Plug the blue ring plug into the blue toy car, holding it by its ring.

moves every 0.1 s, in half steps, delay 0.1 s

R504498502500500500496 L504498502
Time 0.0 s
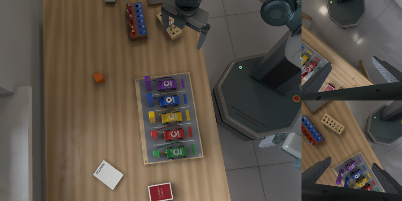C575 R518710367500600500583500445128e541634449 L590704262500600500583500445128e669651233

R502500496499502502500
R500502491499506502488
R493508478497512505500
R487514464496518507482 L503498499
R480522447494528511500
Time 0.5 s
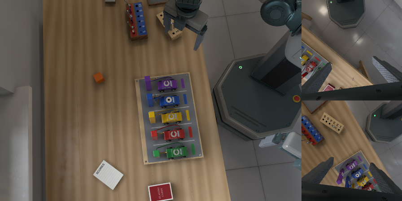C575 R517711364498600499580501440094e540632446 L590704262500600500583500445128e669651233

R476528433491536513482
R473534423490540515500
R470536419489542517483e469476421
R469536416489544517500e462484417
R468536415487546516486e452498419
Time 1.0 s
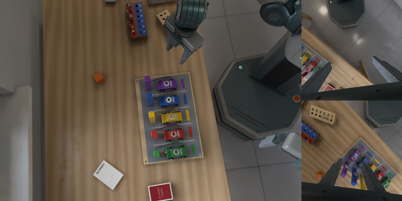C575 R511718349488599496561504421059e536626432 L590704262500600500583500445128e669651233

R468534415486546518500e455498413
R468534415486546518500e454504411
R467536417488544519500e451514409
R468540420489544517500e451518404
R467546426489542517500e449526408
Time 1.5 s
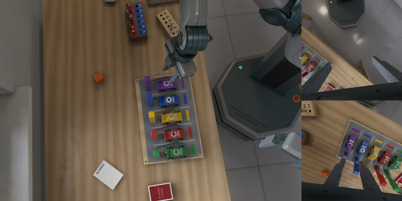C575 R504726333474597495533504406045e527626414 L590704262500600500583500445128e669651233

R466552435488538514500e450532415
R471548448490530511500e458532430
R477538466494522508500e465530450
R488522480495512506500e477524470
R494510490
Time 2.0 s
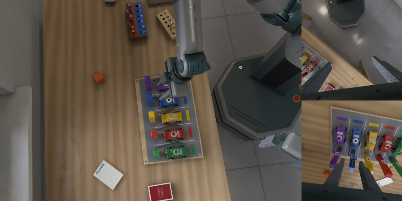C575 R498735323467594497513501401045e519632401 L590704262500600500583500445128e669651233

hold
hold
hold
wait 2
R506496501
R506494501
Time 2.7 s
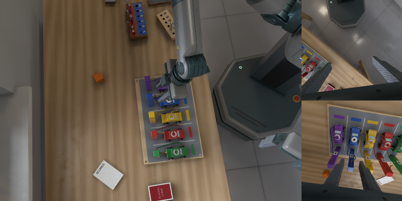C575 R497736322466594496512500401045e518632401 L590704262500600500583500445128e669651233

hold
hold
hold
R502498501500500500494
R497506501
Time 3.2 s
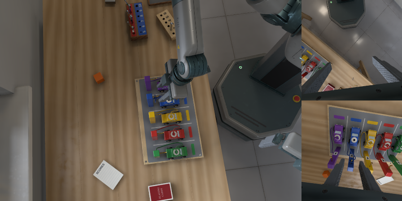C575 R498735322466594496512500401041e519632401 L590704262500600500583500445128e669651233

R493518501500500500489
R488532501
R485542499
R483542498
R485538499
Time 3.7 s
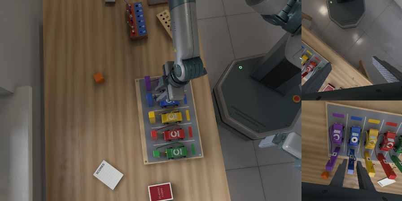C575 R495742322466594496512500401030e516635398 L590704262500600500583500445128e669651233

R489526499
R496518500
hold
R502504501
hold
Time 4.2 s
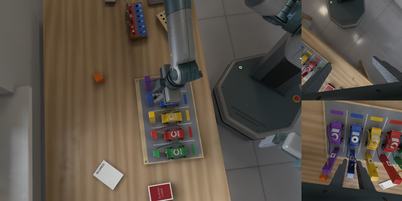C575 R493746322466594496512500401030e515637397 L590704262500600500583500445128e669651233

R502500501500500500470
R502498501
hold
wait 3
R506494501
R509490500
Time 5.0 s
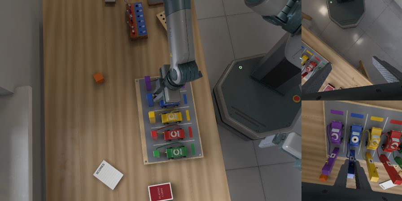C575 R493746322466594496512500401019e514637397 L590704262500600500583500445128e669651233

R513488500
R517486502
R519488503
R519488503
R521490502
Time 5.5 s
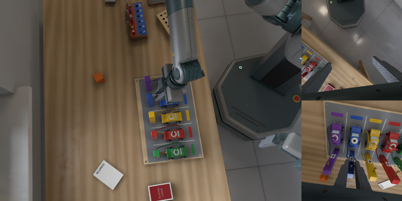C575 R496745322466594496512500401019e516636397 L590704262500600500583500445128e669651233

R526492502
R537498503497500501500
R545504505493500501500
R549514505491500500500
R549526505491500500500
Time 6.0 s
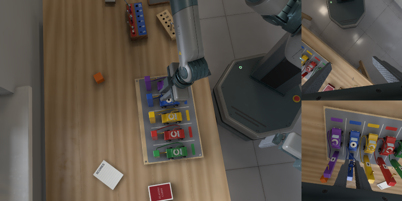C575 R502744322466594494512498401019e516635398 L590704262500600500583500445128e669651233

R538540504493500501500
R524552501496500500500
R512550502
R506542501
R504524502
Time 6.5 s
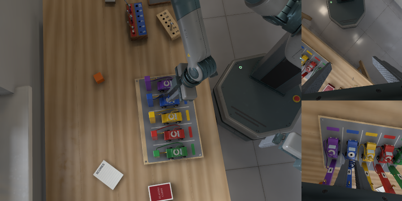C575 R507753323466593491512494401019e513639395 L590704262500600500583500445128e669651233

hold
hold
hold
hold
R503504499
R503512499501500503500
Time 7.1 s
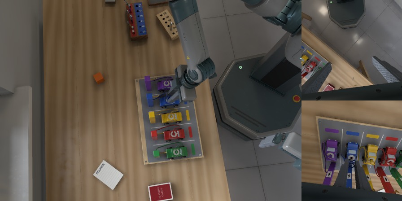C575 R507756323466594490512494401019e513640394 L590704262500600500583500445128e669651233

R504514502
R504514502
R502512501
R502512501
R502514501
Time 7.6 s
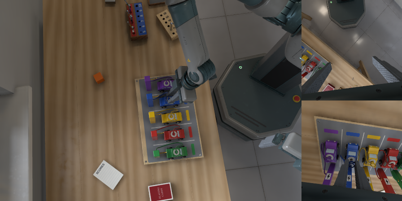C575 R507759323465593491512495401019e512641392 L590704262500600500583500445128e669651233

R502516501
R502516501
R502516501
R502514501
hold
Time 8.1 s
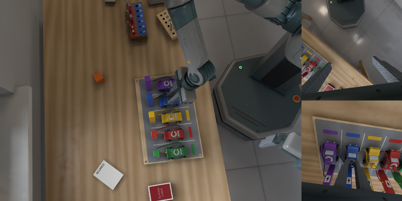C575 R507761323464593491512495401019e511642391 L590704262500600500583500445128e669651233

hold
hold
R502502501
R502498501
R502496501
hold
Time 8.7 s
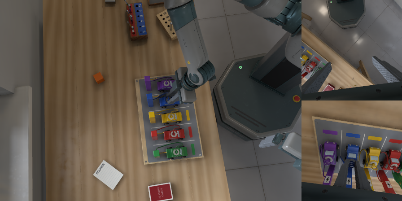C575 R507761323465593491512495401019e511643391 L590704262500600500583500445128e669651233

hold
hold
R503498499499500502518
hold
hold
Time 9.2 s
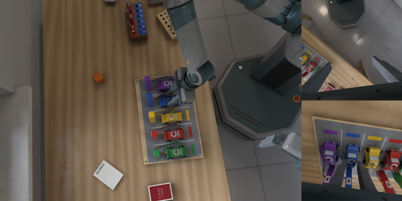C575 R507761323465593490512494401037e511643391 L590704262500600500583500445128e669651233

R504498502500500500500
R505490503
R510480503
R516462504
R520444506
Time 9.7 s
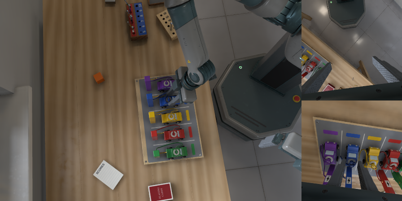C575 R508760323465593491512494401037e511642391 L590704262500600500583500445128e669651233

R526420507
R531404510
R532400508
R529408509
R524428506e524474528
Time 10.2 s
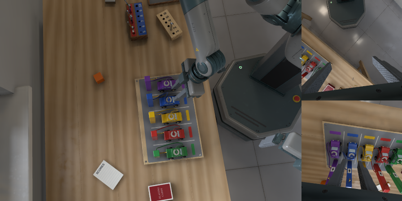C575 R513741325465593490512494401037e519631400 L591704262500600500583500445128e669651233

R518450505e508492523
R510472503e499504511
hold
hold
hold
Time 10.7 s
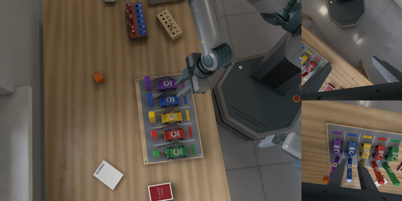C575 R515735325465593490512494401037e521630403 L590704262500600500583500445128e669651233

hold
hold
hold
hold
hold
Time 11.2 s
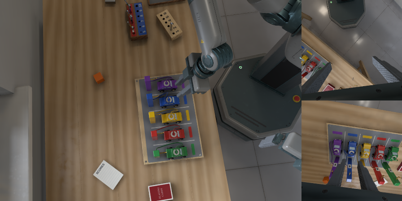C575 R515735325465593491512494401037e521630403 L590704262500600500583500445128e669651233

hold
hold
hold
hold
hold
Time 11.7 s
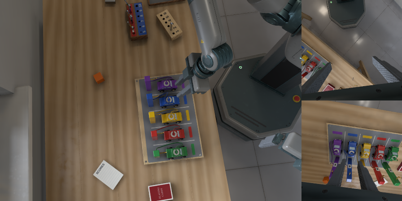C575 R515735325465593491512494401037e521630403 L590704262500600500583500445128e669651233

done
